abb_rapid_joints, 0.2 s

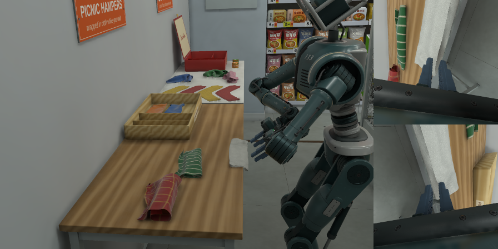R joints 57 19 -120 128 -6 -109 26, 319 -53 22, 80 1 -61, 61 1 80, 14. L joints 47 34 -113 134 -19 -103 16, 315 104 24, 80 -1 -60, -60 -2 -80, 14. Torso joints 418. Base. Camera 341 1608 706, 16 -93 -34, -99 -15 -4
T_ROB_R: MoveAbsJ [57.2,19.2,-119.8,128.3,-6.1,-108.6,25.8], vmax, fine, tool0;
T_ROB_R: g_MoveTo 13.7;
T_ROB_L: MoveAbsJ [46.9,34.5,-112.9,134.1,-19.5,-102.9,16.0], vmax, fine, tool0;
T_ROB_L: g_MoveTo 13.7;
Set_torso [418.1];
Set_base [0.0,0.0,0.0];

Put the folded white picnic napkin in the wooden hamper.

T_ROB_R: MoveAbsJ [57.2,19.3,-119.8,128.2,-6.2,-108.5,25.8], vmax, fine, tool0;
T_ROB_R: g_MoveTo 53.8;
T_ROB_L: MoveAbsJ [47.2,34.3,-113.2,134.0,-19.3,-102.9,16.4], vmax, fine, tool0;
T_ROB_L: g_MoveTo 53.7;
Set_base [0.1,0.0,0.0];
